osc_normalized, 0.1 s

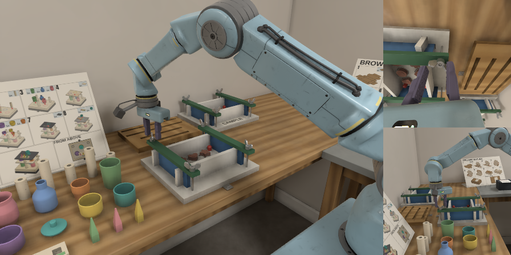R 675 186 907, 0 0 -100, 96 27 0, 35. Camera -42 525 1251, 75 -53 -39, -58 -82 -1

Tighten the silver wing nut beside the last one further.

[-0.119, 0.001, 0.022, 0.000, 0.000, 0.216, 0.21]
